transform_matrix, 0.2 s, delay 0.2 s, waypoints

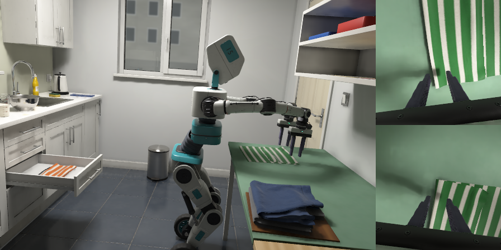R 592 -124 849, -6 0 -100, -100 -5 6, 43. L 581 118 849, -7 0 -100, -100 -4 7, 43. Base. Camera 2 -1923 1353, -4 98 -20, 100 6 7
right matrix: 0.049 -0.997 -0.059 0.592 -0.999 -0.048 -0.003 -0.124 0.000 0.059 -0.998 0.849; gripper: 0.043
left matrix: 0.044 -0.997 -0.067 0.581 -0.999 -0.043 -0.005 0.118 0.002 0.067 -0.998 0.849; gripper: 0.043
base: 0.000 0.000 0.000

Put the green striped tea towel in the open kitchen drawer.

right matrix: 0.058 -0.997 -0.043 0.590 -0.998 -0.058 -0.002 -0.125 0.000 0.043 -0.999 0.819
left matrix: 0.054 -0.997 -0.046 0.581 -0.999 -0.054 -0.004 0.118 0.001 0.046 -0.999 0.819
